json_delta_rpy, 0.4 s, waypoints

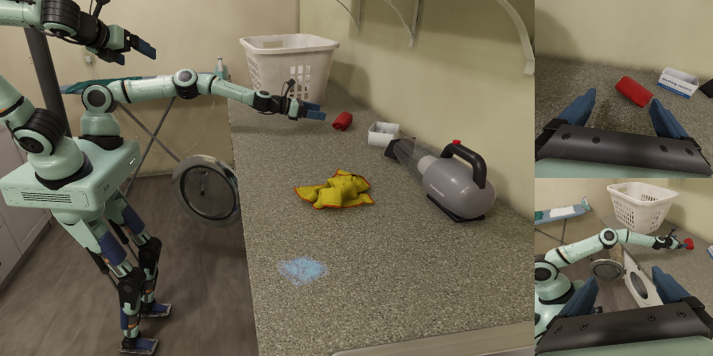R 266 -97 1242, 26 83 -49, 97 -21 15, 94. L 794 234 970, 96 12 -24, 12 -99 -2, 94. Camera 684 -1042 1365, -7 88 -47, 100 6 -4

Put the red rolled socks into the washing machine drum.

{"right": {"position": {"x": 117.8, "y": -48.3, "z": -57.1}, "rotation": {"roll": 1.4, "pitch": 2.2, "yaw": -23.3}}, "left": {"position": {"x": -2.5, "y": -1.2, "z": 9.7}, "rotation": {"roll": 0.4, "pitch": -1.3, "yaw": -1.4}}}
